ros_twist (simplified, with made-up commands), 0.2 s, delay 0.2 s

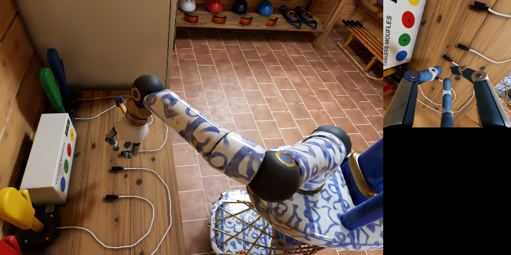R 646 35 978, 30 6 -95, -94 -16 -30, 21, tips 0 -19 147, 16 9 147, -16 9 147. Base. Camera 486 431 1608, -5 -63 -77, -99 -8 13

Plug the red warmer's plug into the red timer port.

twist: {linear: {x: 0.005, y: 0.008, z: -0.078}, angular: {x: 0.00, y: 0.00, z: 0.00}}
gripper: {position: 0.021}
thumb: {thumb_x: 0.000, thumb_y: 0.000, thumb_z: 0.000}
index: {index_x: 0.000, index_y: 0.000, index_z: 0.000}
middle: {middle_x: 0.000, middle_y: 0.000, middle_z: 0.000}
cmd_vel: {linear: {x: 0.000, y: 0.000}, angular: {z: 0.00}}
